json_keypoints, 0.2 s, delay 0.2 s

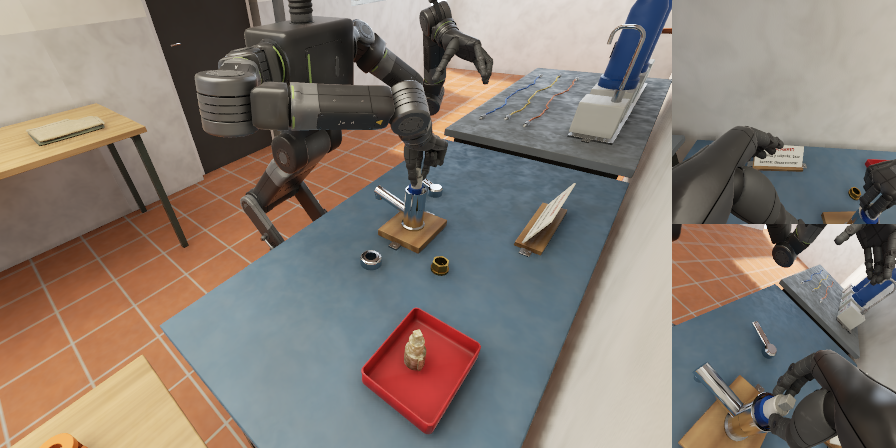R 455 -128 159, 1 3 -100, -9 100 2, 17, tips 15 30 124, 24 62 125, 7 62 124, -10 43 56, -22 42 51. L 422 126 322, 21 -71 -67, -98 -18 -11, 96, tips 15 12 123, 21 -106 124, 4 -106 125, -13 -107 122, -28 -104 102. Base. Camera 762 -755 546, -54 59 -60, 77 64 -7
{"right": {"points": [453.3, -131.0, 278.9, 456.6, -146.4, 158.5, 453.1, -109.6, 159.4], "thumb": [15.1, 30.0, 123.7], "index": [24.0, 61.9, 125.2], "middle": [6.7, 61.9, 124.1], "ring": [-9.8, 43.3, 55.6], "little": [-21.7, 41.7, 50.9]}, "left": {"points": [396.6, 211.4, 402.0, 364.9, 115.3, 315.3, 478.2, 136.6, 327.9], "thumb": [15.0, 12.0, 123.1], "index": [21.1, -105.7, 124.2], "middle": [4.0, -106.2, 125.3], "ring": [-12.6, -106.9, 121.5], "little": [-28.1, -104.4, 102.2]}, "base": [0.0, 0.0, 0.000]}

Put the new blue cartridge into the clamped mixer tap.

{"right": {"points": [453.4, -130.4, 262.5, 456.1, -138.3, 142.3, 454.0, -116.3, 142.8], "thumb": [17.6, 49.0, 116.9], "index": [21.9, 50.7, 121.4], "middle": [6.1, 53.7, 120.8], "ring": [-10.0, 42.8, 55.8], "little": [-21.2, 41.3, 51.3]}, "left": {"points": [396.6, 211.4, 402.0, 365.1, 115.4, 315.2, 478.4, 136.6, 328.0]}, "base": [-0.1, -0.1, 0.000]}
